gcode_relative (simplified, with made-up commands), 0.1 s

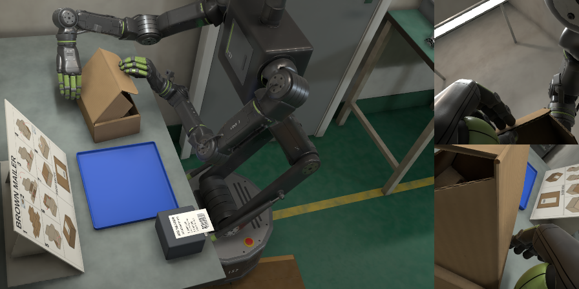R 573 -226 879, 6 0 -100, 0 100 0, 93, tips 15 -7 124, 21 101 125, 4 101 125, -12 101 122, -28 101 104. L 414 -193 966, 97 -24 -1, -1 0 -100, 6, tips 16 -43 122, 21 -62 124, 4 -66 126, -13 -67 122, -27 -69 109. Base. Camera 776 1087 2112, -36 -58 -73, -92 34 19

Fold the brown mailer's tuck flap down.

T1 G91 G1 X0.0 Y0.0 Z0.0 A0.0 B0.0 C0.0 S92.6
T2 G91 G1 X-0.1 Y-0.4 Z-3.2 A0.1 B1.1 C0.1 S1.3
T2 M100 (thumb) -0.8 1.7 0.2
T2 M100 (index) 0.0 -2.6 0.0
T2 M100 (middle) 0.1 -2.8 -0.4
T2 M100 (ring) -0.2 -2.7 -0.5
T2 M100 (little) 0.0 -2.5 0.0
